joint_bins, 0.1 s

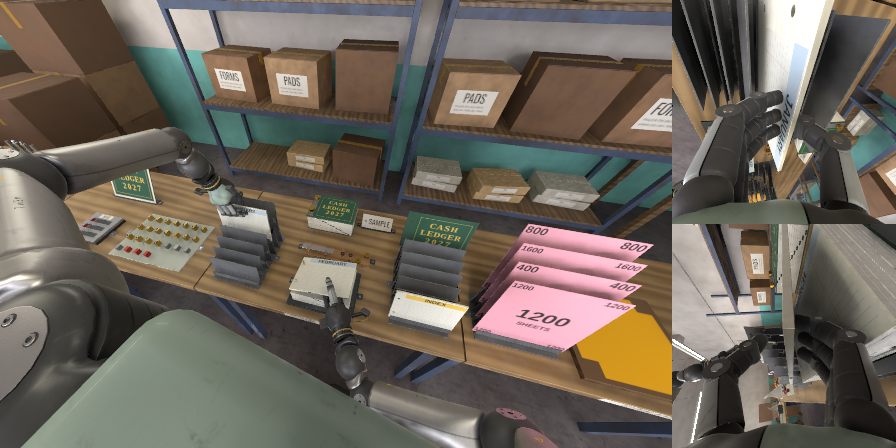R joints 27 8 -109 78 57 -18 -149, 425 193 116, 77 62 -17, -8 -17 -98, 35, tips 0 -29 146, 23 17 144, 0 24 148, -23 23 147. L joints 100 79 -117 77 -58 12 -76, 517 600 235, 26 -12 -96, 94 24 23, 2, tips 0 11 144, 23 -9 146, 0 -9 146, -23 -10 146. Torso joints 935. Base. Camera 124 36 819, 61 27 -75, 41 -91 0

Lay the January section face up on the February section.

128 135 128 135 131 128 127 85 128 128 128 128 128 128 128 128 128 128 128 128 133 128 131 129 119 128 127 0 128 128 128 128 128 128 128 128 128 128 128 128 128 128 128 128
